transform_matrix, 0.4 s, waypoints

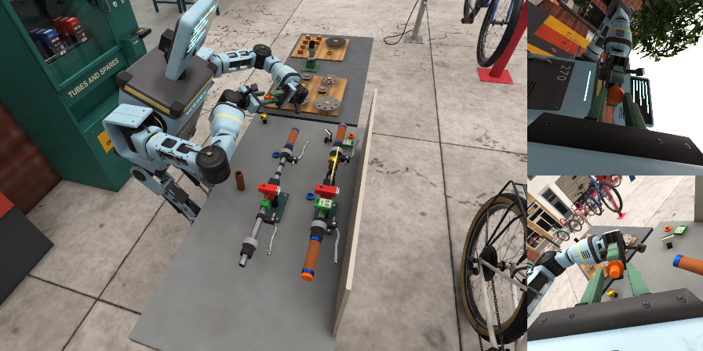R 413 150 274, 42 83 -37, 75 -55 -37, 40. L 426 175 263, -43 -82 37, 50 13 86, 29. Base. Camera 804 -928 987, -26 65 -72, 95 31 -6
right matrix: 0.503 0.754 0.422 0.413 0.121 -0.545 0.830 0.150 0.856 -0.366 -0.366 0.274; gripper: 0.040
left matrix: 0.755 0.495 -0.430 0.426 -0.555 0.132 -0.821 0.175 -0.350 0.859 0.374 0.263; gripper: 0.029
base: 0.000 0.000 0.000

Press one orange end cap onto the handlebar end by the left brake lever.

right matrix: 0.507 0.751 0.422 0.405 0.121 -0.547 0.828 0.134 0.853 -0.369 -0.369 0.280
left matrix: 0.750 0.496 -0.438 0.433 -0.562 0.127 -0.818 0.186 -0.350 0.859 0.374 0.256; gripper: 0.000
